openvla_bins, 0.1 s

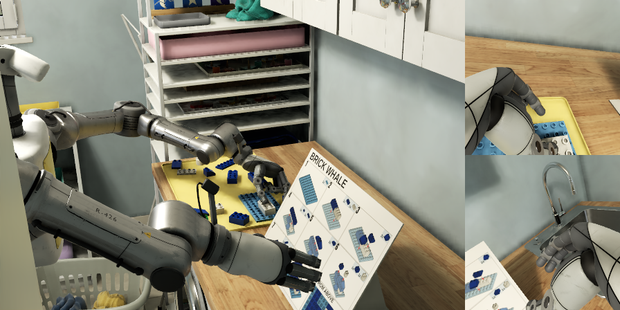R 109 182 1038, 55 28 78, 76 20 -61, 49, tips 13 18 134, 25 83 135, 7 84 136, -11 84 131. L 122 124 1742, 17 90 -41, -95 3 -32, 26, tips 14 -21 134, 17 -81 135, 7 -47 80, -11 -44 71. Base. Camera 796, -4 -93 -36

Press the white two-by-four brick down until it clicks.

128 128 128 128 128 128 121 128 128 128 128 128 128 128 128 128 128 128 128 128 130 129 128 128 128 65 128 128 128 128 128 128 128 128 128 128 128 128 128 128 128
